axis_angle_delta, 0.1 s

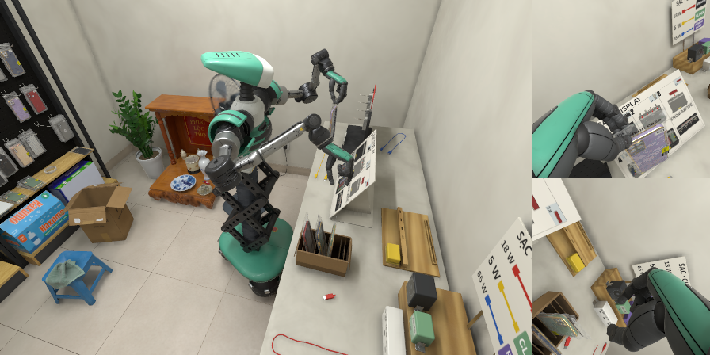R 497 -352 1217, 10 -45 -89, 98 20 1, 19, tips 15 23 124, 15 71 126, 6 43 74, -10 40 66, -21 39 59. L 407 146 1282, 6 -37 -93, -97 21 -14, 0, tips 16 -40 124, 24 -54 125, 7 -51 126, -10 -43 55, -22 -42 51. Base. Camera 520 -1097 1828, -28 72 -63, 94 33 -5

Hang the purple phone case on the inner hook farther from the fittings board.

right position: -0.1 -0.1 0.0; rotation: 0.35 -0.93 0.10 0.1; gripper: 1.9; thumb: 0.0 0.0 0.0; index: 0.0 0.0 0.0; middle: -0.1 0.0 0.0; ring: 0.0 0.0 -0.1; little: 0.1 0.0 -0.1
left position: -0.1 -0.1 0.0; thumb: 0.1 -1.3 -0.5; index: -0.1 0.5 -0.2; middle: -0.1 0.7 -0.4; ring: 0.0 0.0 0.0; little: 0.1 0.1 0.0
base: -0.6 2.5 5.7
